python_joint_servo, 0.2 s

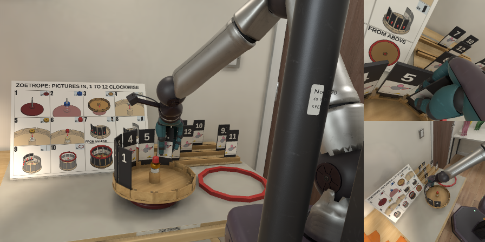R joints -23 34 22 101 -74 38 101, 521 301 115, 4 3 -100, 100 -7 4, 0, tips 16 38 125, 21 54 127, 4 52 124, -13 48 121, -28 49 109. Torso joints 667. Base. Camera -407 314 460, 96 -7 -26, -5 -100 8
arm.servo_j([-0.404, 0.597, 0.389, 1.761, -1.288, 0.660, 1.767])
arm.gripper.move(0.000)
arm.move_thumb(0.016, 0.038, 0.125)
arm.move_index(0.021, 0.054, 0.127)
arm.move_middle(0.004, 0.052, 0.124)
arm.move_ring(-0.013, 0.048, 0.121)
arm.move_little(-0.028, 0.049, 0.109)
torso.move(0.667)
base.move(0.000, 0.000, 0.000)

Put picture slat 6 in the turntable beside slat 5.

arm.servo_j([-0.431, 0.628, 0.384, 1.733, -1.285, 0.713, 1.745])
arm.move_thumb(0.015, 0.048, 0.122)
arm.move_index(0.021, 0.047, 0.124)
arm.move_middle(0.004, 0.051, 0.125)
arm.move_ring(-0.012, 0.046, 0.120)
